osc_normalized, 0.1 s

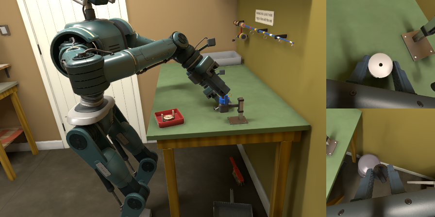R 537 -252 224, 67 -1 -75, 46 -79 42, 28. L 579 75 29, 61 -28 -74, -41 -91 0, 45. Base. Camera 483 -991 503, -18 90 -41, 98 15 -10

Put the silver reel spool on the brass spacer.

[0.000, 0.000, 0.000, 0.000, 0.000, 0.000, 0.60, 0.000, 0.000, 0.000, 0.000, 0.000, 0.000, 0.30, 0.000, 0.000, 0.000]
